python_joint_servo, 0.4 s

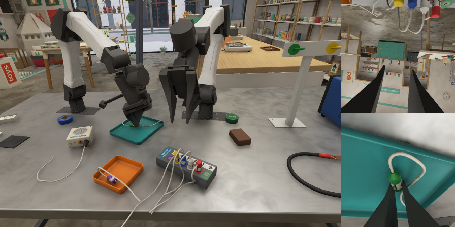R joints 68 15 111 38 79 -29, 182 33 818, -8 33 -94, -99 -16 3, 13. L joints 16 -31 138 12 100 0, 383 236 962, 88 -8 -48, 13 99 8, 36. Camera 787 292 1188, -87 -17 -46, -17 98 -4
right.servo_j([1.182, 0.267, 1.933, 0.661, 1.370, -0.512])
right.gripper.move(0.013)
left.servo_j([0.282, -0.532, 2.404, 0.203, 1.741, 0.006])
left.gripper.move(0.036)

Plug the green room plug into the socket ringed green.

right.servo_j([1.174, 0.266, 1.852, 0.758, 1.365, -0.502])
right.gripper.move(0.003)
left.servo_j([0.287, -0.535, 2.406, 0.209, 1.748, 0.015])
